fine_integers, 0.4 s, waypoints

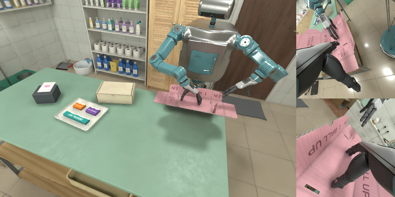R 513 -2 795, 9 2 -100, -9 100 1, 96, tips 15 -9 123, 21 106 124, 4 107 125. L 414 286 866, -6 16 -99, -37 91 17, 96, tips 15 13 123, 27 -144 97, 4 -153 103. Base. Camera 1382 24 1465, -73 -28 -63, -38 92 3
51306,-163,79489,-1432,30423,234,9600,1532,-942,12292,2124,10598,12413,376,10729,12452,41410,28584,86629,5978,-30459,-2586,9600,1483,1269,12276,2688,-14371,9669,448,-15295,10297,0,0,0

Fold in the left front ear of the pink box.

51200,-198,78783,-1334,30420,108,9600,1713,-745,12320,2207,10600,12409,447,10695,12502,33541,29737,84828,5911,-30379,-2629,9600,1479,1268,12292,2702,-14351,9620,505,-15650,9825,38,-20,-1
